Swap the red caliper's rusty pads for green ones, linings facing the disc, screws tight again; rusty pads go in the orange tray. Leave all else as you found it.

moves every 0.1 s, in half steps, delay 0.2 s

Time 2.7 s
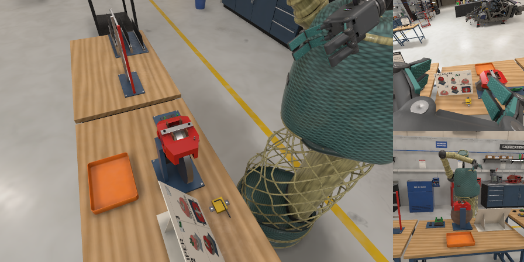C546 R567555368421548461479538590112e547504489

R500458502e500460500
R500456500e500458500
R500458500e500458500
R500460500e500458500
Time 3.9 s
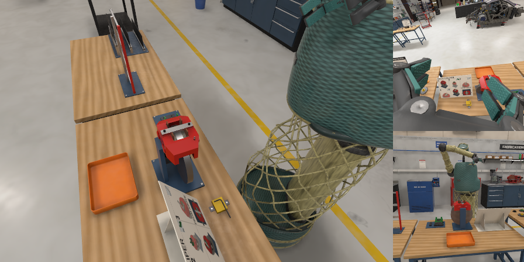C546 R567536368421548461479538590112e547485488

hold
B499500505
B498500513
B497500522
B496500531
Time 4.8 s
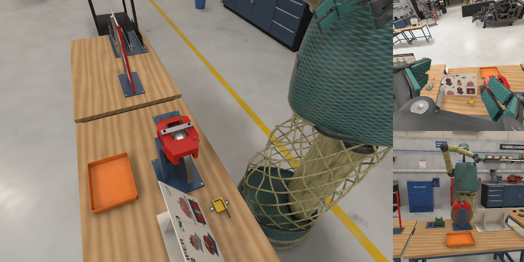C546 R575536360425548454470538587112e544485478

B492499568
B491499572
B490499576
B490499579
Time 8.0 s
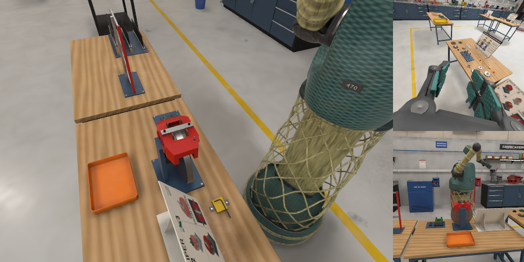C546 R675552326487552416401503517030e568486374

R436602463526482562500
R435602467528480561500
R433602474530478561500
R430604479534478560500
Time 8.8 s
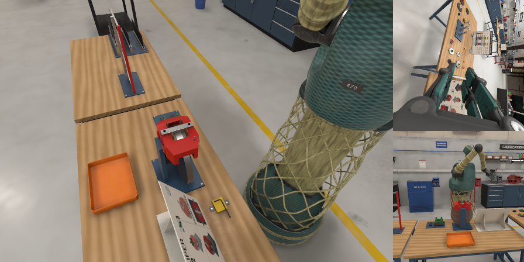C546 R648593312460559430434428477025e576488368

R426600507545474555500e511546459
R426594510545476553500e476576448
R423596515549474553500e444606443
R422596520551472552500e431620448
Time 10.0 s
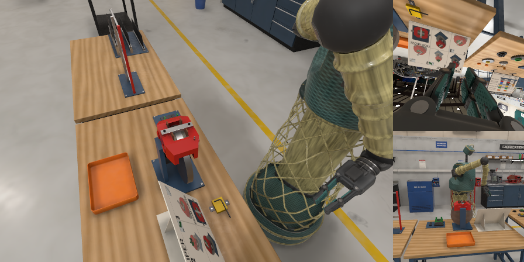C546 R597654324426549454550495413025e567531346

R420566553566474547500e478566493
R420568553568476546500e484568491
R422572553567478544500e480574494
R422576553567478544500e477582497
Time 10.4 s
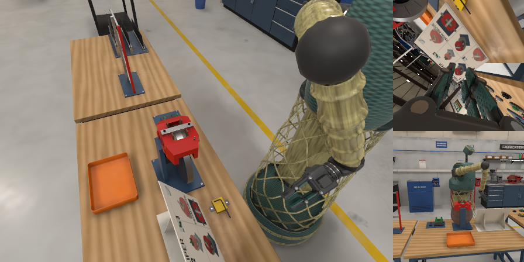C546 R578671336417539460556558441025e562550343

R423584550565478541500e481588498
R428590545559482536500e486596501
R442598536547486528500
R454604525535490521500e497604505
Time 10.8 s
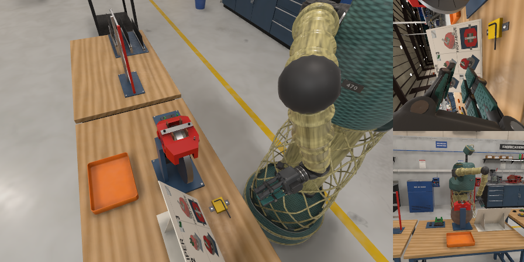C546 R563686345413531462540589480025e559564342

R472598512521494512500e492594510
R483592506509496504500e482588518
R493578504e469580527
R497562503e475562524
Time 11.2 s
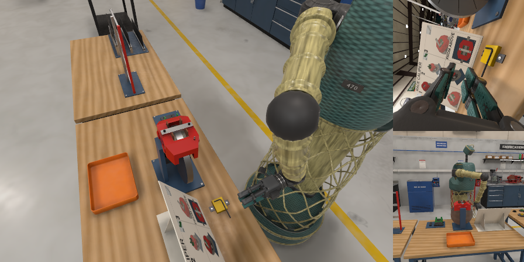C546 R552707351411526463524597508025e559585343

R498544500e491542514
R500530500e499526506
R500514500e500510502
R500506502502500500500e500502500
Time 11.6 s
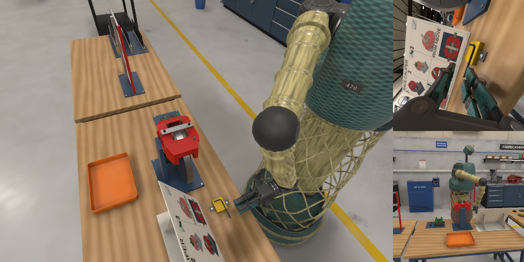C546 R551721351411525462524597510025e555599347

hold
hold
hold
hold
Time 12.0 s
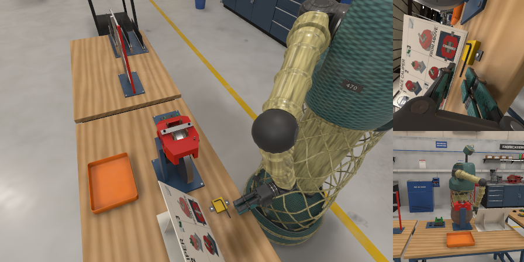C546 R551723352411526462524597510025e555601348

hold
R493504495
R485510489
R476516483
R469518480498502500500
R467512483
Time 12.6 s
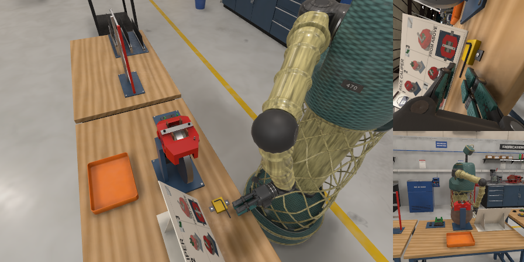C546 R548725350411526462524597510025e554601348

R470506486
R475500489
R480500492
R489500496
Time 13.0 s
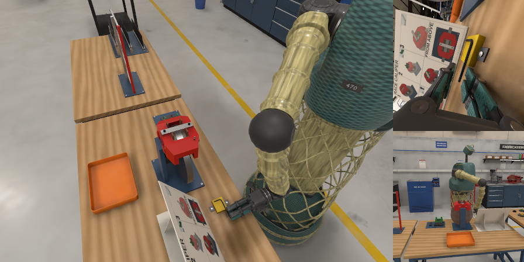C546 R542727347411525463523597509025e553601349

hold
hold
hold
R500500500
R500500500500500500475
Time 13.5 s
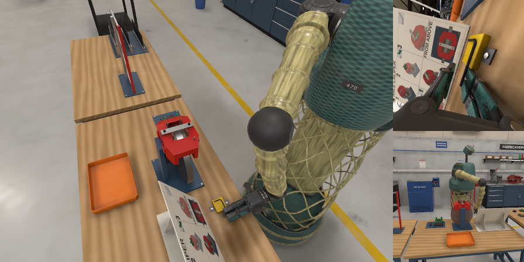C546 R540727346411525463524597509025e552601349

hold
hold
hold
hold
hold
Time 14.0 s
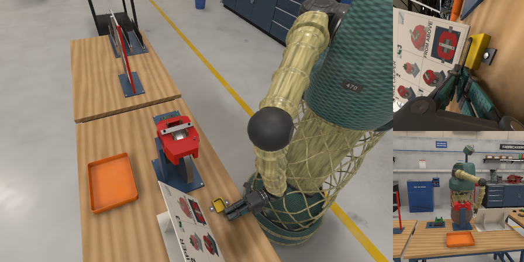C546 R540727346411525463524597509003e552601349

R500484500500500498500
R500466500499502496500e484466502
R498440500496506491500e468436505
R494420501491512479500e450400513
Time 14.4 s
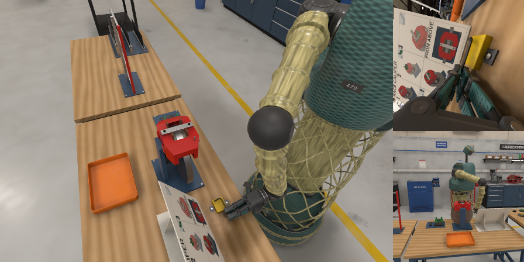C546 R540725346411526463524597509003e552599349

R490404502486522464500e418366537
R488392503481530451500
R488392503477532446500
R488392503477530446500
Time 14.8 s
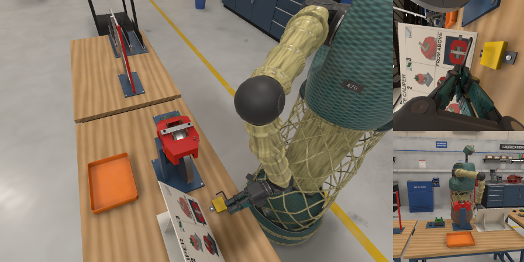C546 R538705346415545473548588495003e535571356

R490398502478532448500e395368632
R490402502476536448500e398386650
R489402507474542448500e411404659
R489402513471552453500e419422666
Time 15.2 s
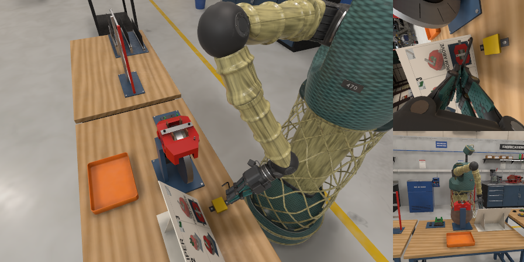C546 R536683347432571482573561468003e513542382

R488404519470564458500
R489412525469576462500
R488422527470584468500e458482631
R487434534474588475500e467496610
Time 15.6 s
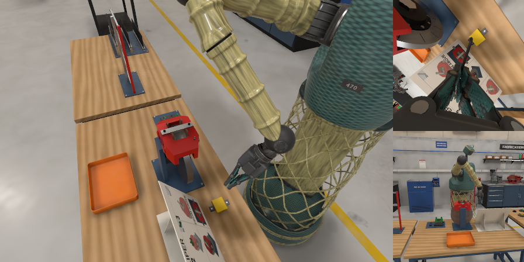C546 R534662350452587490562526426003e498529415

R488440536477594479500e471502601
R490444537479594480500
R489444535479594480500
R489444535477594481500
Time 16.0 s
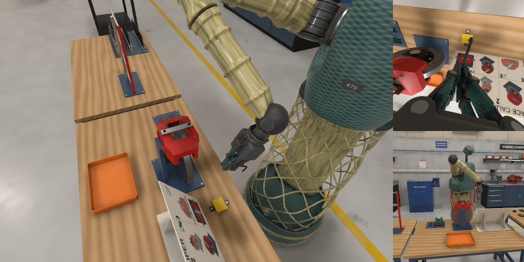C546 R531649358465594501504503400003e491529437

R488444536477596481500e488510609
R488446538479594480500
R488452536480594482500
R487458534480596486500
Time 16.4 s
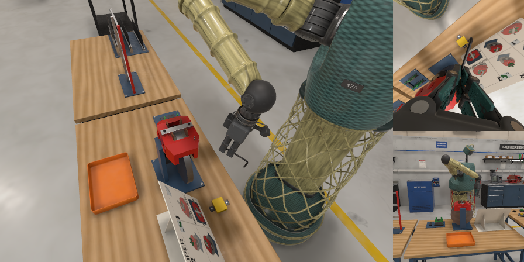C546 R529638365480598504446492416003e489529454

R487468534485600487500e503518587
R487478534488602490500e504520573
R483492535491602496500e505516558
R481502535493602497500e507512548
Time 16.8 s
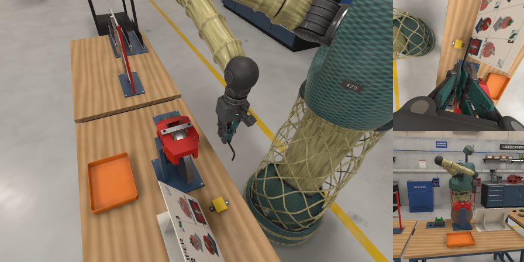C546 R526630372493600500403493475003e489532476

R483508533498602498500e503512542
R483510535498604498500e504516538
R483510533498604498500e505516540
R481510535498606498500e507518541
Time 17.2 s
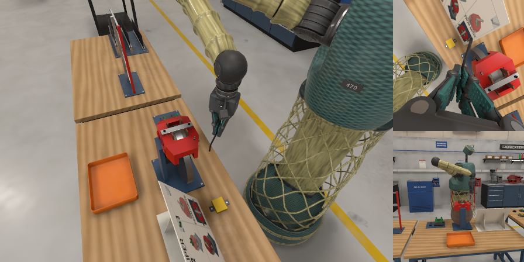C546 R522631380495600500413496549003e490535487

R481510535500604498500e508518543
R481508533498604498500e509522547
R483508533498604498500
R485510532500600498500
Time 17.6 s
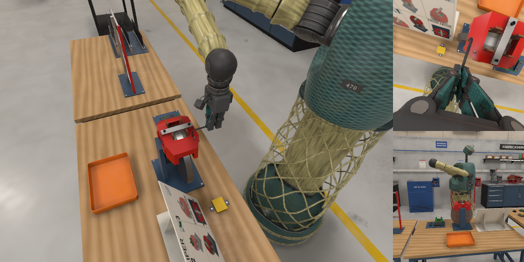C546 R518633387498600501473499596003e491539497

R484512530500590498500
R487514523500576500500
R491518516500556500500
R496526509500530500500
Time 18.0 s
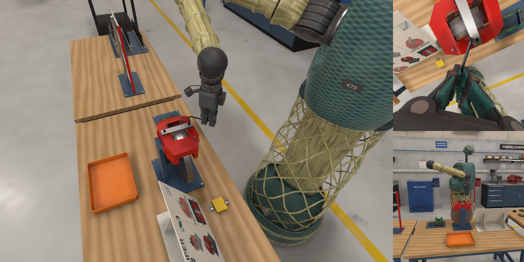C546 R513636394500600500547500588003e494545508

R498528502500512500500
hold
hold
R502498500
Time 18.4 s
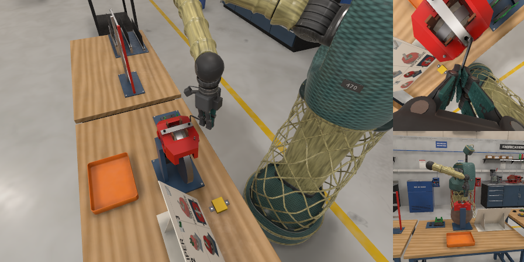C546 R513641396501600500559500581003e493546508

hold
hold
hold
hold
hold
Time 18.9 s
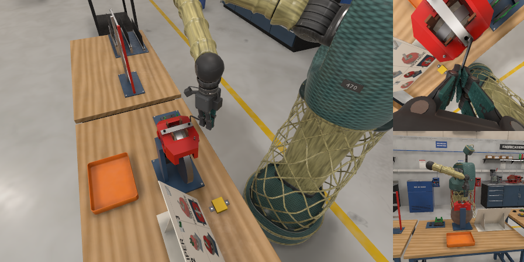C546 R513641396500600500559500581003e493546508

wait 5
R504498499
hold
hold
hold
R496504493501506504500
R491508488501512506500
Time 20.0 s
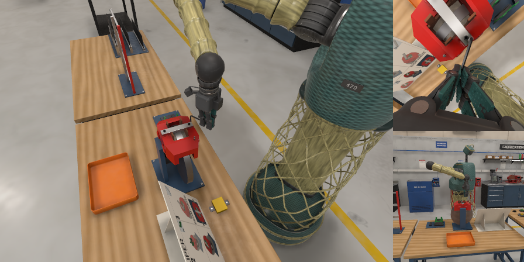C546 R513641396500600500559500581003e493546508

R493514487501512504500e493500477
R496516491500508502500e494506483
R497510497500504502500
hold
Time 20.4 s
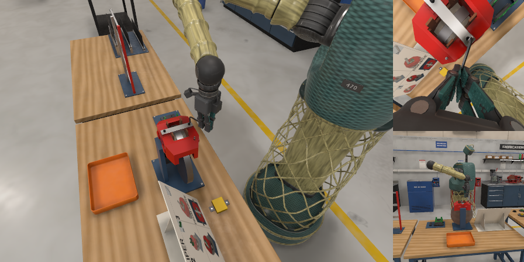C546 R512642394498600501564501577003e492545505

hold
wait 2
R500502502
R498502502
hold
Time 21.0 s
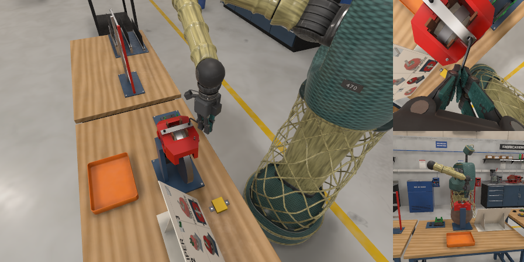C546 R511644393497600501565501576003e492546504

R498502502
R498502502
R500502500
R502504498
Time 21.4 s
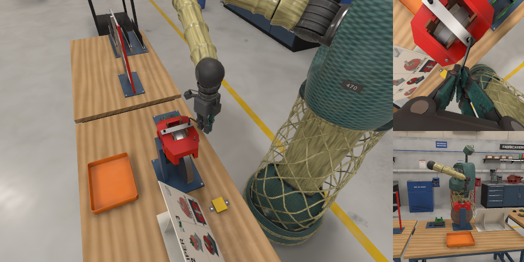C546 R511644394497600501565501576003e492546504

hold
hold
hold
hold
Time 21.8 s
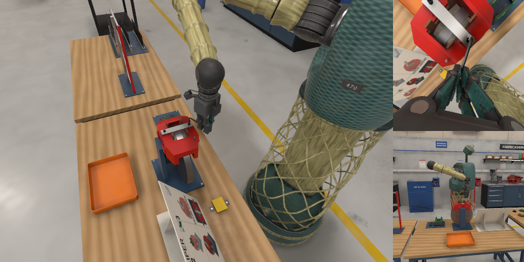C546 R511644394496600502565501576003e492546504

R502500498498498498500
R505500503498492498500
R508500506500488498500
R505500503500498500500
R499500496500512500500
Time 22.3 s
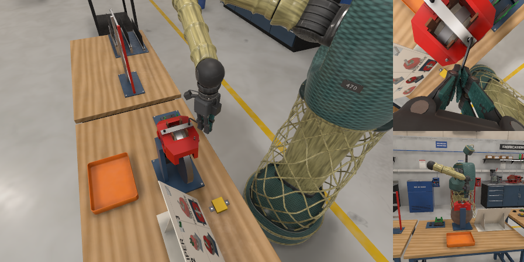C546 R511644394497600501561501579003e492546505

R494500491500518498500
R494500491500516498500
R499502496500504500500
R505502503500492500500
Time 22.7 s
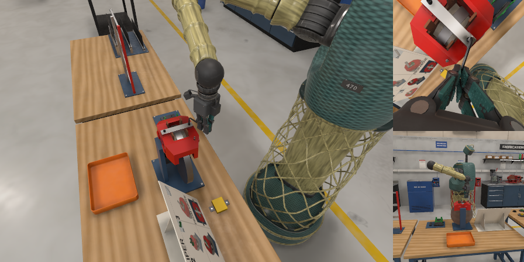C546 R510644393497600501568501573003e492546504

R507500505500490500500
hold
R502500500
hold
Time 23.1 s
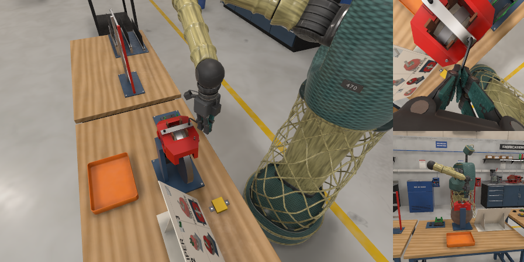C546 R511644394496600501564502576003e492546504

R502500500500502498510
R502500500500500498508
R502500500500500500500
hold
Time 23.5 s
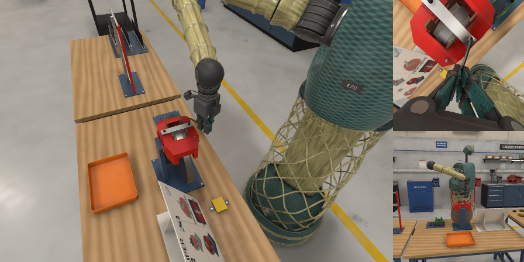C546 R511644394497600501565501576003e492546504

hold
hold
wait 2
R490498508
R478498519
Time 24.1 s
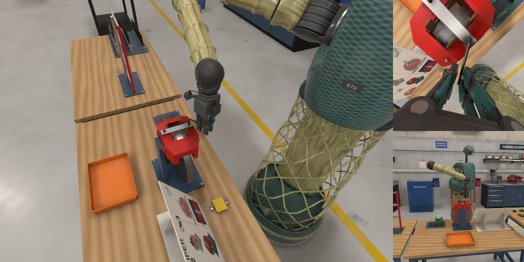C546 R511644394497600501565501576014e492546504

R464498531
R457496536
R462498533
R473498525502500500500
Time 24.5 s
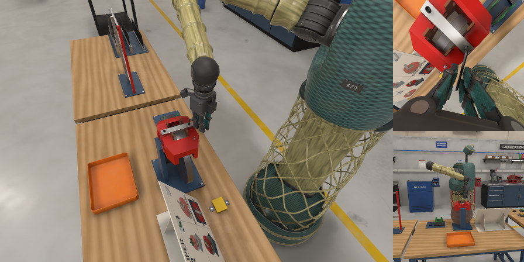C546 R505644399497600501565501576014e495550513

R486498511
R497498503
hold
hold
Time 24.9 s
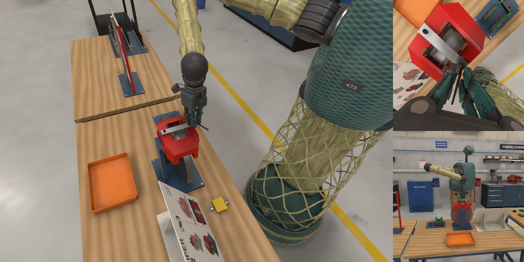C546 R500644403498600501565500576014e496552517

R502500500500500500486
hold
hold
hold
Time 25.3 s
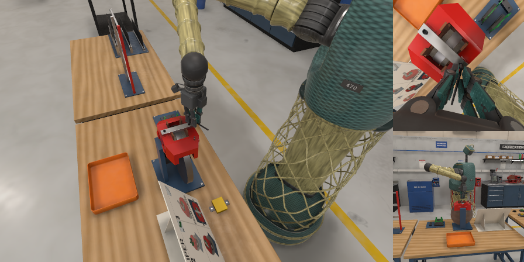C546 R500644403498600502565500576004e496552517

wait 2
R503498505497458497500
R505498513497418495500
R504498516497402497500
R502500516500400500500e509518521
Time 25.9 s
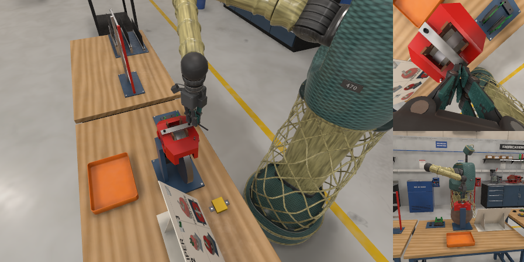C546 R500644404499600500548500588004e497554520

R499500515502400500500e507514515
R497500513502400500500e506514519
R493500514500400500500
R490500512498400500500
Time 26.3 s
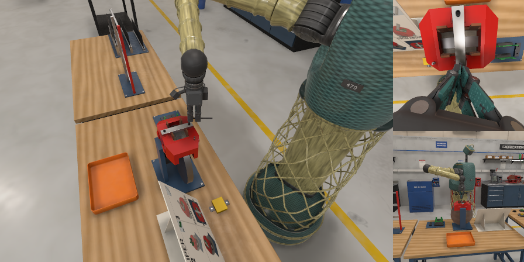C546 R501644407500600500486500599004e499556523

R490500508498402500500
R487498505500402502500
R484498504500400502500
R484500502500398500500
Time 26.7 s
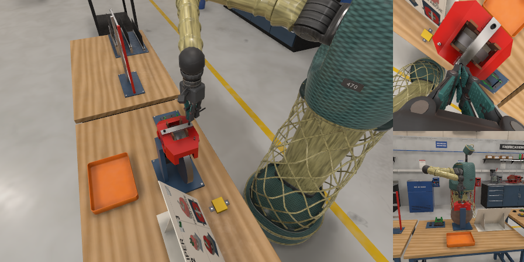C546 R498644411500600500418500557004e501559527

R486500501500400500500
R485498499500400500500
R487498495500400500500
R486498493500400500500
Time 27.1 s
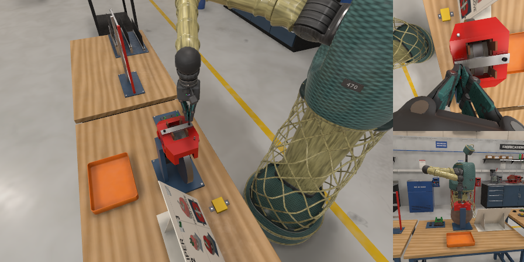C546 R495644411500600500401500486004e501559528

R488498490500398502500
R489498486500396502500e492492483
R493498485500396502500
R494498483498394500500
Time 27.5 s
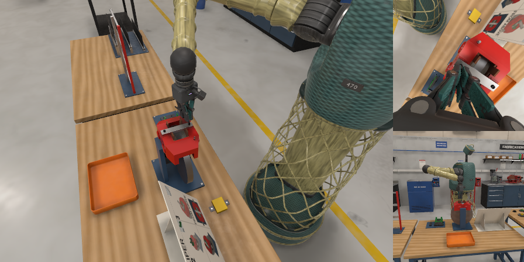C546 R492644409500600500437500422004e499557525

R496498482498396500500
R500498482498394500500
R504498481498394502500
R506498482498392500500
